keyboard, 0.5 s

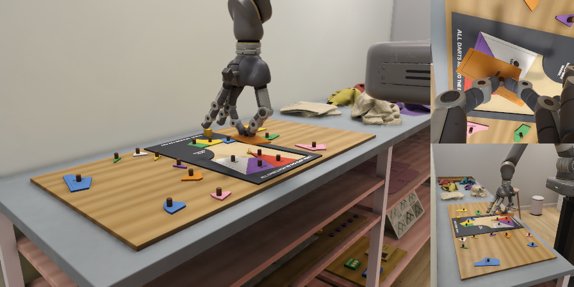R 71 203 897, -3 100 3, -80 -4 60, 6, tips 0 -17 176, 30 104 173, 0 12 178, -30 100 175. Base. Camera 315, -1 26 96, 100 3 0

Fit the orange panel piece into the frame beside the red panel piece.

> d85 f28 w68 q23 x6
